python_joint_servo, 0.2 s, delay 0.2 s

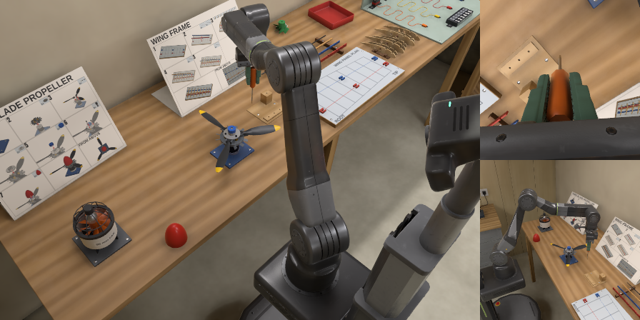R joints 22 38 57 0 85 12, 575 -276 197, 0 1 -100, 56 83 1, 20. Torso joints 412. Base. Camera -211 548 1068, 48 -47 -75, -70 -72 0
arm.servo_j([0.383, 0.662, 0.993, 0.008, 1.489, 0.215])
arm.gripper.move(0.020)
torso.move(0.412)
base.move(0.000, 0.000, 0.000)

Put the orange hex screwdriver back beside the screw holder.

arm.servo_j([0.496, 0.862, 0.719, 0.007, 1.559, -0.700])
arm.gripper.move(0.000)
